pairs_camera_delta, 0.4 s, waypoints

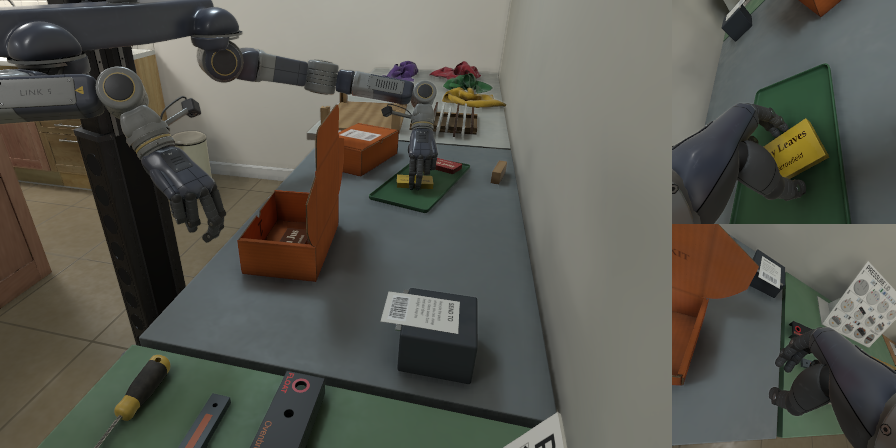R -222 7 759, 1 88 48, 82 26 -50, 28, tips 15 25 124, 24 68 125, 6 69 125, -10 41 66, -22 39 60. L 222 -127 1306, 1 88 48, 11 -48 87, 71, tips 15 -3 124, 24 -89 125, 6 -89 126, -10 -40 66, -21 -39 60. Base. Camera 539, -1 -88 -48

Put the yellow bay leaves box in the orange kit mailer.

R: position x=+0 y=+0 z=+0 rotation rx=+0.1 ry=+0.0 rz=+0.0 grip=-1 thumb thumb_x=+0 thumb_y=+0 thumb_z=+0 index index_x=+0 index_y=+0 index_z=+0 middle middle_x=+0 middle_y=+0 middle_z=+0 ring ring_x=+0 ring_y=+0 ring_z=+0 little little_x=+0 little_y=+0 little_z=+0 | L: position x=+0 y=+0 z=+0 grip=-13 thumb thumb_x=+0 thumb_y=-5 thumb_z=+0 index index_x=+0 index_y=+8 index_z=+0 middle middle_x=+0 middle_y=+8 middle_z=+0 ring ring_x=+0 ring_y=+0 ring_z=+0 little little_x=+0 little_y=+0 little_z=+0 | base forward=+0 left=+0 turn_left=+0.0
